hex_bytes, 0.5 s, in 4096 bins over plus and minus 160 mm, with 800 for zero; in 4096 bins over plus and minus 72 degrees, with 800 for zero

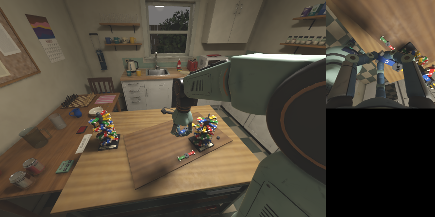R 85 416 382, -1 100 1, 78 0 63, 14, tips 0 -15 144, 14 7 144, -12 7 144. Base. Head -25 35. Camera 1573, 0 57 82, 100 0 0

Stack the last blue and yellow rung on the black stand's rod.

6AAE895FB7FF7FF647FFF800800800800800800800800800800800800800800
